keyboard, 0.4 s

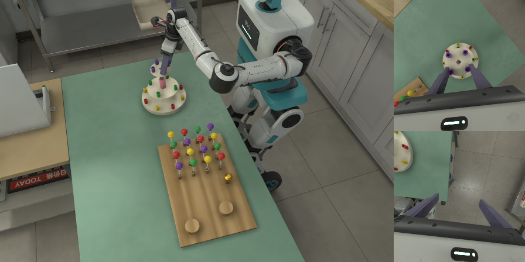R -131 917 1494, 0 100 0, -29 0 96, 128. L -133 939 1082, -24 97 6, 25 0 97, 64. Base. Camera 1148, 0 79 62, 100 0 0

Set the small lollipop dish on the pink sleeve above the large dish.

L> f5 w3 x9
